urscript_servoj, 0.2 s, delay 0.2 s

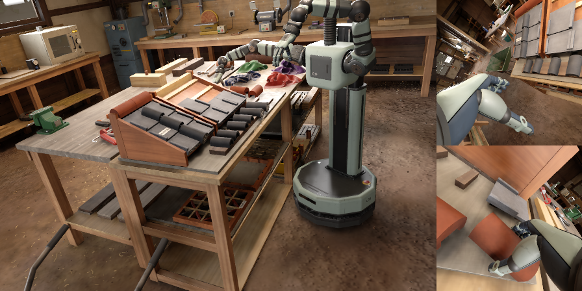R joints 131 66 -45 41 -68 -42 -20, 375 -648 832, -3 17 -99, 99 13 -1, 68, tips 13 -1 104, 17 80 106, 3 80 105, -11 80 102. L joints 158 15 53 82 67 -33 -26, 518 117 1147, 0 0 -100, -100 0 0, 81, tips 13 10 103, 18 -89 104, 3 -89 105, -11 -90 102. Torso joints 609. Base. Camera 1564 1206 1516, -46 -77 -44, -81 57 -14
servoj([2.2940, 1.1542, -0.7807, 0.7137, -1.1879, -0.7404, -0.3448]) # right
rq_move(39) # right
set_thumb([0.013, -0.001, 0.104]) # right
set_index([0.017, 0.080, 0.106]) # right
set_middle([0.003, 0.080, 0.105]) # right
set_ring([-0.011, 0.080, 0.102]) # right
servoj([2.7533, 0.2597, 0.9320, 1.4244, 1.1633, -0.5797, -0.4539]) # left
rq_move(0) # left
set_thumb([0.013, 0.010, 0.103]) # left
set_index([0.018, -0.089, 0.104]) # left
set_middle([0.003, -0.089, 0.105]) # left
set_ring([-0.011, -0.090, 0.102]) # left
set_torso([0.609])
set_base([0.000, 0.000, 0.0000])

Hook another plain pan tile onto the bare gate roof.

servoj([2.3682, 1.1141, -0.8778, 0.7359, -1.2204, -0.7196, -0.2856]) # right
rq_move(38) # right
set_thumb([0.013, -0.001, 0.105]) # right
set_ring([-0.010, 0.080, 0.102]) # right
servoj([2.7535, 0.2610, 0.9319, 1.4253, 1.1632, -0.5794, -0.4540]) # left
set_base([0.000, 0.000, -0.0002])
